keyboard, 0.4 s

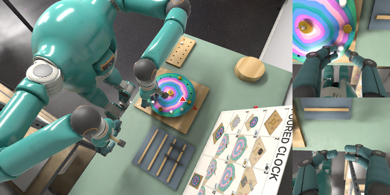R -181 621 126, 1 100 0, -46 1 -89, 15, tips 0 -17 130, 12 15 130, -12 16 130. L -47 686 305, 1 100 0, -54 0 -84, 16, tips 0 17 145, 12 -17 147, -12 -16 146. Base. Camera 1594, -9 90 42, 100 10 0

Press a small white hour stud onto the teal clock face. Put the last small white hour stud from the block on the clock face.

R> d4 f1 w4 L> d2 r14 w3 q1
